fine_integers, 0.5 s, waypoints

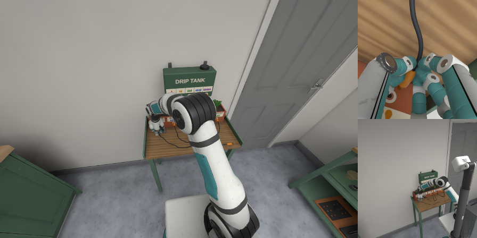R 625 250 54, 15 1 -99, 37 93 7, 5, tips 0 -16 148, 14 -4 147, 4 3 148, -4 10 152, -23 -9 146. Base. Camera 25 177 732, 72 -10 -68, -14 -99 0
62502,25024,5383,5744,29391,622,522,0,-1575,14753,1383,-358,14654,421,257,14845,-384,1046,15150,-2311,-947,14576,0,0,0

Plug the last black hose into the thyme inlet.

62935,24699,5384,7133,28948,542,0,0,-829,14405,640,-184,14258,-200,-241,14425,257,-368,14420,-1811,-582,14341,19,1,1
